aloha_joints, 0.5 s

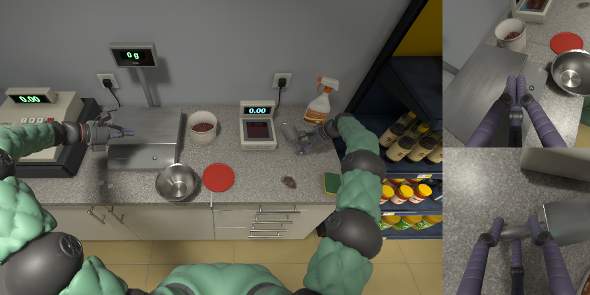R joints 28 66 7 40 12 64 16, 684 -369 904, 14 47 -87, 73 54 41, 43. L joints 34 31 8 84 49 60 71, 606 338 1111, 45 -72 -53, -74 -63 22, 2. Torso joints 321. Camera 50 0 1783, 59 0 -81, -1 -100 0
[0.587, 0.546, 0.134, 1.470, 0.862, 1.054, 1.240, 0.02, 0.483, 1.145, 0.127, 0.695, 0.218, 1.122, 0.272, 0.42, 0.321]

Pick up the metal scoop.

[0.587, 0.547, 0.133, 1.468, 0.862, 1.054, 1.242, 0.00, 0.480, 1.169, 0.125, 0.680, 0.216, 1.114, 0.275, 0.03, 0.321]
